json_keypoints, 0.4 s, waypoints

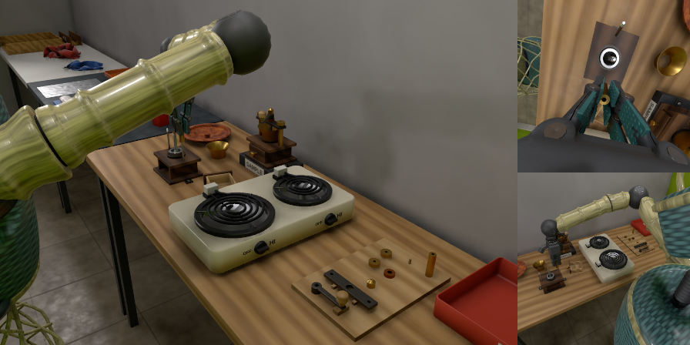R 677 157 180, 0 6 -100, 99 -10 0, 11. Base. Camera 22 -1004 667, 57 69 -44, 77 -64 -1
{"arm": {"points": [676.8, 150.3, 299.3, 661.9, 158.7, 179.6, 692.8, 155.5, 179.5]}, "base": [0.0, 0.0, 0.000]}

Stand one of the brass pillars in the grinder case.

{"arm": {"points": [676.4, 150.7, 293.6, 666.9, 157.7, 173.8, 687.0, 155.6, 173.8]}, "base": [0.6, 0.0, -0.001]}
